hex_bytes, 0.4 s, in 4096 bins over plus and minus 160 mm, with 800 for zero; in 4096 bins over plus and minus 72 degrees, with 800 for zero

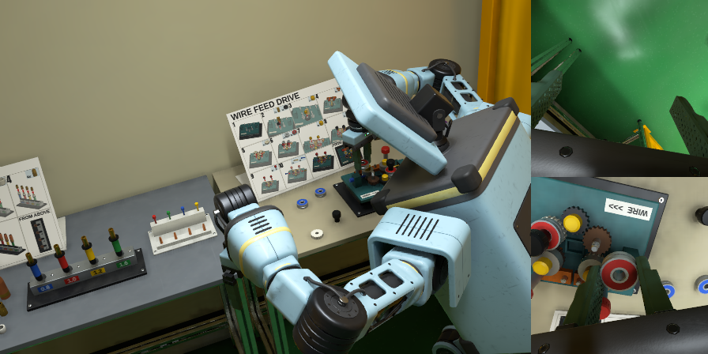R 155 979 1517, 0 100 0, -74 0 -67, 33. L -151 870 925, 0 100 0, -53 0 -85, 110. Base. Camera 1118, -8 54 83, 99 14 0

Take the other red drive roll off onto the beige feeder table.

5E8B859ED80780D71BFF3800800800800800800000800800800
